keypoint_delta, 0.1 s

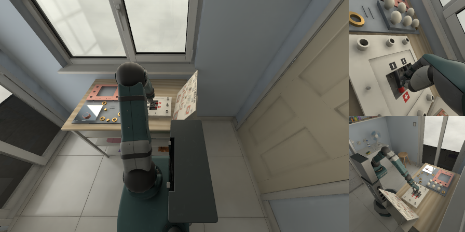R -179 717 679, 21 97 -8, -36 15 92, 0, tips 15 41 123, 21 51 125, 5 49 124. Base. Head -90 52. Camera 1528, 0 79 62, 100 0 0

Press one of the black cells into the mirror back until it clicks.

R516498494467506506472503517t500502499i500498499m500500500 B500500500 E501500
